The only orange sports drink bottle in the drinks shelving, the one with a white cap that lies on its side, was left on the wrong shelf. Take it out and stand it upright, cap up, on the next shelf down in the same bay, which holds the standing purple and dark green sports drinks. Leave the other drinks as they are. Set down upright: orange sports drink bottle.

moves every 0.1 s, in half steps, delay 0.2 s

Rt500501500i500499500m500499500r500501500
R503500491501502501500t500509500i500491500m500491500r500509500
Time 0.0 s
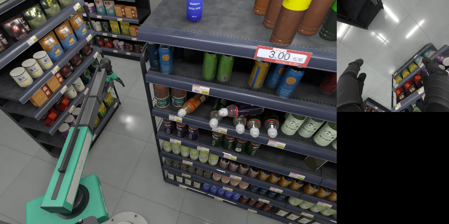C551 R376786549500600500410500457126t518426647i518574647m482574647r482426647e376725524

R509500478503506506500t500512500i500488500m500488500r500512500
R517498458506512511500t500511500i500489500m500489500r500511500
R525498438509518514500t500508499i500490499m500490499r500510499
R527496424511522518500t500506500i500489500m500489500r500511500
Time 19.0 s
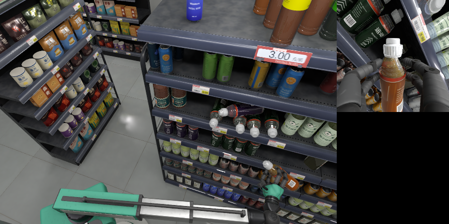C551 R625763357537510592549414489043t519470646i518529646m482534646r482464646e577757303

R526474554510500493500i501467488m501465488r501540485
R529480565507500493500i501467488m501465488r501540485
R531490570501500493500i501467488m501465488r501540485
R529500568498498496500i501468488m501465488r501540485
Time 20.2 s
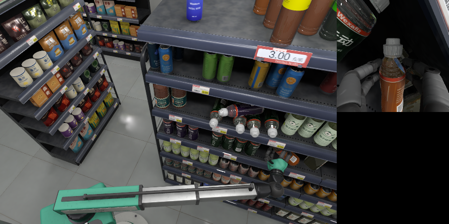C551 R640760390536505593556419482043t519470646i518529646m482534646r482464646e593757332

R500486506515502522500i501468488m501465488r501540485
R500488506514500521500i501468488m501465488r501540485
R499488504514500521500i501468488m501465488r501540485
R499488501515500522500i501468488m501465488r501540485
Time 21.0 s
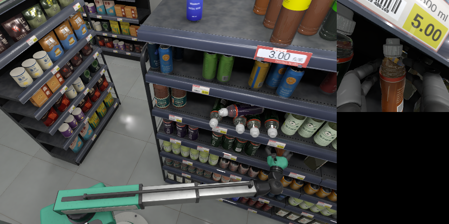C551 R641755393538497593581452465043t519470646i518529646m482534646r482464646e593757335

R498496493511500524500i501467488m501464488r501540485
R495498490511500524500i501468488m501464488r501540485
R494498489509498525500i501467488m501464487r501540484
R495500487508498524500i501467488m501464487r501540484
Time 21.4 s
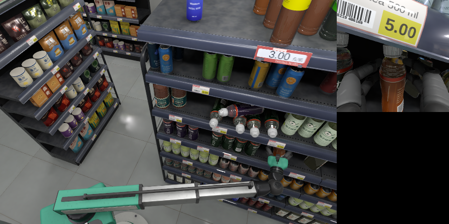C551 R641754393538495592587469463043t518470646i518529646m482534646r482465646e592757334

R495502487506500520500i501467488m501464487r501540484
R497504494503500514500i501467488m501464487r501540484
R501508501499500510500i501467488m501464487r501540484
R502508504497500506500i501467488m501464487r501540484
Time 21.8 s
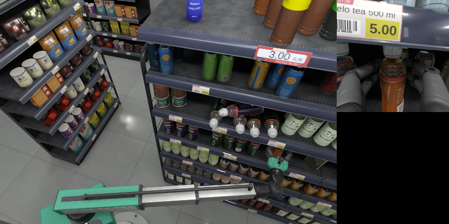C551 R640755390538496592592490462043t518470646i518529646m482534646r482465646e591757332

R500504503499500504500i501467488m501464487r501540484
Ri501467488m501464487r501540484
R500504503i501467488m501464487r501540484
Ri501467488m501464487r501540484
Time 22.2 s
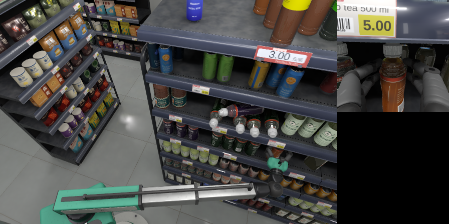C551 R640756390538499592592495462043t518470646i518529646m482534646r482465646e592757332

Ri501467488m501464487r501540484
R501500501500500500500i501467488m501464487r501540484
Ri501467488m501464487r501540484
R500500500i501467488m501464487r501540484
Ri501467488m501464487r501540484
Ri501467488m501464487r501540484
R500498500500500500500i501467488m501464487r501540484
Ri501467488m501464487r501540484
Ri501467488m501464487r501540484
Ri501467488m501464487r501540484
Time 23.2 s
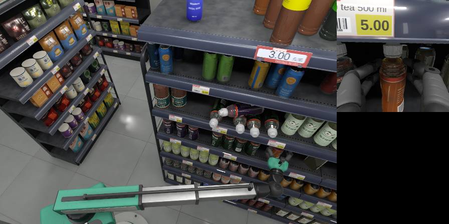C551 R641756390538498592592495462043t518470646i518530646m482534646r482465646e592757332

Ri501467488m501464487r501540484
Ri501467488m501464487r501540484
Ri501467488m501464487r501540484
Ri501467488m501464487r501540484
Ri501467488m501464487r501540484
R500500500t500514496i501478494m501475494r501527492
Rt500503499i500494499m500494499r500507499
Rt500499500i500501500m500501500r500499500
Rt500498500i500502500m500502500r500498500
Rt500497500i500502500m500502500r500497500
Rt500494500i500506500m500504500r500496500
Rt500485501i500516500m500513500r500487501
Rt500487501i500518500m500514500r500490501
Ri500511500r500495501
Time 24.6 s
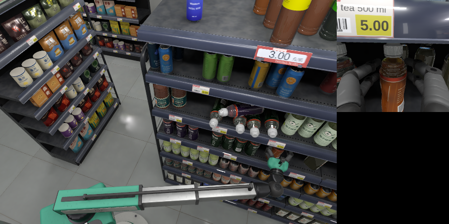C551 R641756390538499592592495462052t519466646i518534646m482539646r482461646e592757332

Ri500502500m500501500
R497500497m500497500r500501500
R492504488499500501500m500496500
R486506476
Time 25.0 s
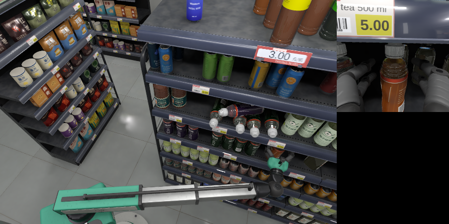C551 R640756390538499592592495462080t519454647i518549647m482551646r482452647e592757332

R483504462499498501500
R478500447
R473500432500500500500
R469500422
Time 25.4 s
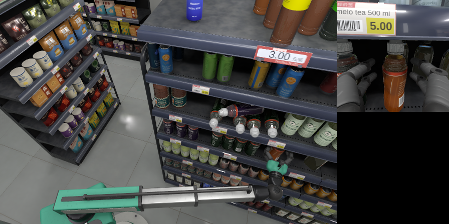C551 R638756386538500592592496462078t519453647i518548647m482548646r482453647e590757327

R467500421
R469500425
R474500437
R481500450
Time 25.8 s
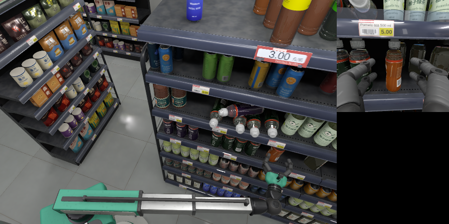C551 R631757369538500593592496462078t519453647i518547647m482548646r482453647e583757312

R487500467
R492500476
R495500490
R499500499
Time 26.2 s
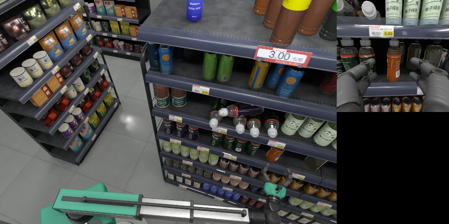C551 R627757358538500593592496462078t519453647i518547647m482548646r482453647e578757302

hold
hold
hold
hold
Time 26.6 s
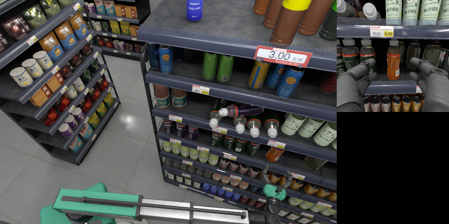C551 R626757356538500593592496462078t519453647i518547647m482548646r482453647e578757301

hold
hold
hold
hold
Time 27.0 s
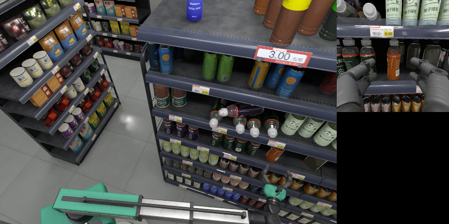C551 R626757356538500593592496462078t519453647i518547647m482548646r482453647e578757301

hold
hold
hold
hold
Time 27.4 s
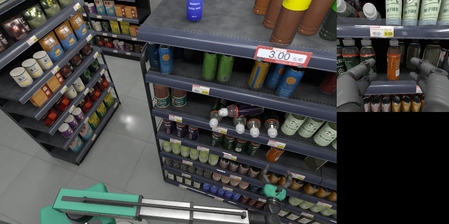C551 R626757356538500593592496462078t519453647i518547647m482548646r482453647e578757301

done
